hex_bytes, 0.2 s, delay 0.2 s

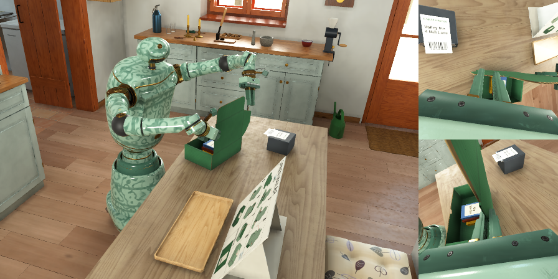R 59 720 1386, 48 57 67, 80 3 -60, 6. L 226 645 1593, 9 86 -51, -68 -32 -66, 18. Base. Camera 893, 2 47 88, 100 -4 0

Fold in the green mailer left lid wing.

800800800800800800FFF75F77D9327AB804803D66800800800
